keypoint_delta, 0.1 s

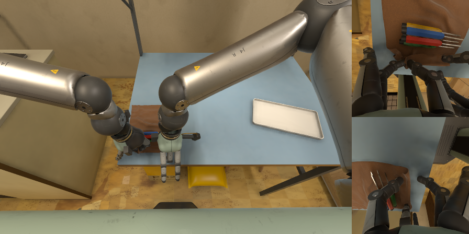R -30 557 234, -10 99 1, 13 2 -99, 29, tips 0 -25 145, 23 102 129, 0 23 147, -23 102 129. L -129 545 240, 13 98 12, 98 -15 12, 0, tips 0 0 143, 23 -84 143, 0 -16 145, -23 -86 142. Base. Camera 576, 0 82 57, 100 0 0

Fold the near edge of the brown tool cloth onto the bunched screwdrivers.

R500501500499499505500500496t500499500i500499500m500501500r500500500 L500500500t500478485i500495496m500534480r500497498 B500500500
